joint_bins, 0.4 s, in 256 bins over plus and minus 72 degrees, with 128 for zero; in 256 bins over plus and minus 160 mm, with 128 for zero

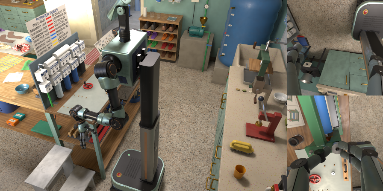R joints 11 61 69 58 -89 166, 421 -646 234, 0 -2 -100, -100 8 0, 16, tips 0 -17 145, 12 14 146, -12 18 147. L joints -19 8 109 -1 -111 90, 223 312 77, -36 17 -92, -5 -99 -16, 126, tips 0 75 145, 12 -74 147, -12 -74 147. Torso joints 934. Base. Camera -485 1157 1293, 27 -74 -62, -94 -34 -1

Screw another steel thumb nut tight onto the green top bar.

126 130 131 131 128 54 65 128 126 128 128 119 127 128 132 128 128 128 128 129 128 128 255 128 128 128 128 128 128 128 128 128 128 128 128 128
